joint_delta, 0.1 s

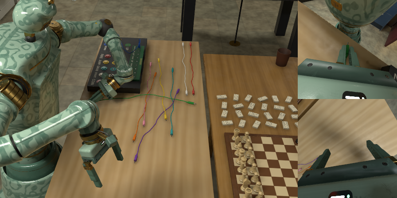R joints 137 82 -108 115 -131 110 -161, 485 -444 1002, 32 -13 -94, -39 -92 -1, 110. L joints 85 53 -106 112 155 -87 97, 282 159 790, -73 -45 -52, -52 85 0, 10. Torso joints 221. Base. Camera 664 -1176 1840, -6 79 -60, 100 9 1

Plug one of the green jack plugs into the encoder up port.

L576535509578498487575490 B500500500
